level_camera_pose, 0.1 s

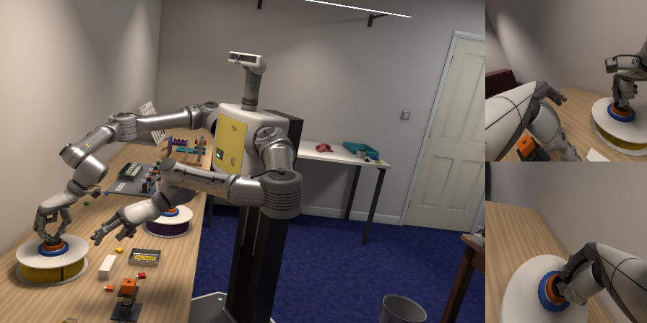R -497 603 1002, 0 100 -1, -85 -1 -53, 5, tips 17 42 132, 25 63 134, 7 64 133, -11 44 66. L -295 541 945, -50 86 8, 51 21 84, 104, tips 9 10 133, 25 -113 135, 7 -113 135, -11 -44 71. Base. Camera 1513, 4 27 96, 99 -14 0
R376651500500600499415499447005t500500500i500500500m500500500r500500500 L426635486450586508551521584104t500500500i500500500m500500500r500500500 B500500500

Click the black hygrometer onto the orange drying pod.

R376650501500600500415500447014t499494502i500503501m500502501r500500502 L426635486451586508551521584103t500499500i501499500r500500499
